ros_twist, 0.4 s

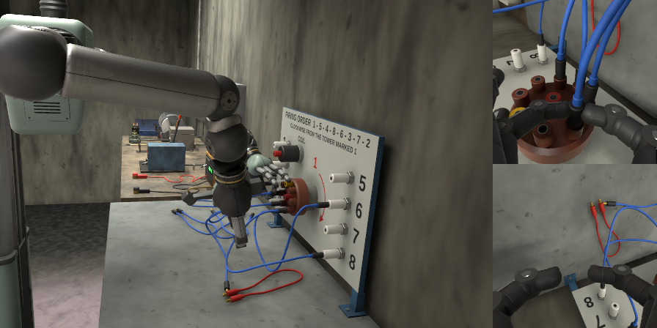R 443 -427 258, 21 34 -92, -1 94 35, 24, tips 0 -22 129, 23 100 131, 0 20 130, -23 100 131. L 667 -41 212, 27 -74 -61, 0 64 -77, 7, tips 0 15 128, 23 -77 145, 0 -11 131, -23 -78 145. Base. Camera 224 -1206 602, 28 93 -23, 96 -27 6

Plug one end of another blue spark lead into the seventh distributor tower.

right_twist: {linear: {x: 0.000, y: 0.000, z: 0.000}, angular: {x: 0.00, y: 0.00, z: 0.00}}
right_gripper: {position: 0.024}
right_thumb: {thumb_x: 0.000, thumb_y: 0.000, thumb_z: 0.000}
right_index: {index_x: 0.000, index_y: 0.000, index_z: 0.000}
right_middle: {middle_x: 0.000, middle_y: 0.000, middle_z: 0.000}
right_ring: {ring_x: 0.000, ring_y: 0.000, ring_z: 0.000}
left_twist: {linear: {x: -0.008, y: -0.001, z: -0.002}, angular: {x: 0.00, y: 0.00, z: 0.00}}
left_gripper: {position: 0.009}
left_thumb: {thumb_x: 0.000, thumb_y: 0.032, thumb_z: 0.018}
left_index: {index_x: 0.000, index_y: 0.000, index_z: 0.000}
left_middle: {middle_x: 0.000, middle_y: -0.049, middle_z: 0.033}
left_ring: {ring_x: 0.000, ring_y: 0.000, ring_z: 0.000}
cmd_vel: {linear: {x: 0.001, y: 0.000}, angular: {z: 0.001}}
